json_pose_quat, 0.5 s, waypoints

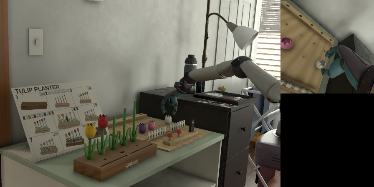R 770 -285 80, 0 1 -100, 100 2 0, 45, tips 15 17 124, 24 77 125, 6 77 125, -10 40 66, -22 39 60. Base. Camera -197 1248 495, 60 -78 -17, -79 -61 5
{"arm": {"position": [0.770, -0.285, 0.080], "rotation": [0.003, -0.702, -0.712, -0.001], "gripper": 0.045, "thumb": [0.015, 0.017, 0.124], "index": [0.024, 0.077, 0.125], "middle": [0.006, 0.077, 0.125], "ring": [-0.010, 0.040, 0.066], "little": [-0.022, 0.039, 0.060]}, "base": [0.000, 0.000, 0.000]}

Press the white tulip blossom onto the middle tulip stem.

{"arm": {"position": [0.771, -0.283, 0.077], "rotation": [0.002, -0.702, -0.712, 0.000], "gripper": 0.046, "little": [-0.021, 0.039, 0.059]}}
